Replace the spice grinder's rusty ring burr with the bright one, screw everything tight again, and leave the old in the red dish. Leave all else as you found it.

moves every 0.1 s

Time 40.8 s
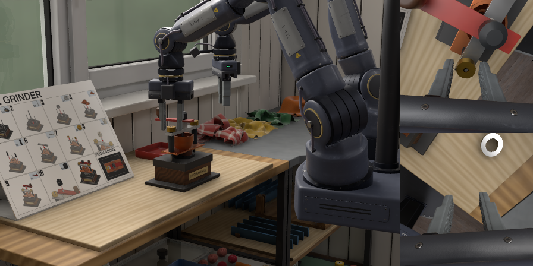C512 R519581710500600500478500597034e588487696 L482589661500600500596500470033e542495624

L501500499500555500500
L501500500500554500500
L501499500500554500500
L501499500500554500500
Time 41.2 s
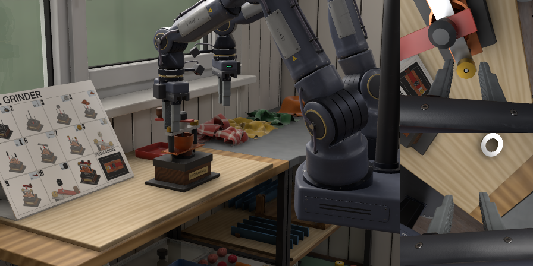C512 R519581710500600500478500597034e588487696 L482589661499600500542500409033e537495617

L501499499500554499500
L501499499500554500500
L501499499500553500500
L501500500499554500500
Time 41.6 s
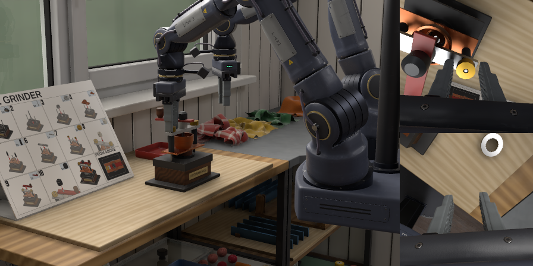C512 R519581710500600500478500597034e588487696 L482589660500600500462500407033e533495611

L501500500499555500500
L501499500500555500500
L501499499500555500500
L501499499500554500500
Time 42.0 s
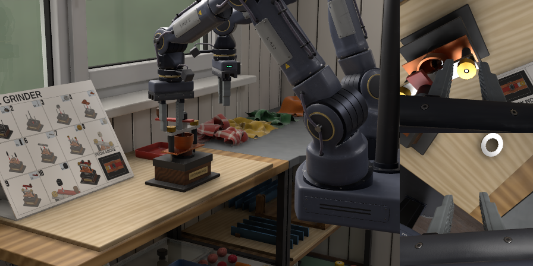C512 R519581710500600500478500597034e588487696 L482589660500600500406500466033e528497606

L501499500500554500500
L500499500500554500500
L501500500500554500500
L501500499500555500500
